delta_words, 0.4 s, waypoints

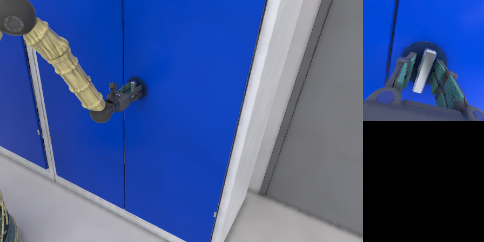R -151 721 1289, 46 1 89, 89 0 -46, 42. Camera 1723, 5 56 83, 100 -9 0

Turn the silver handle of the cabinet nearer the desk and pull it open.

R right 2 away 4 tipaway 0 close 1
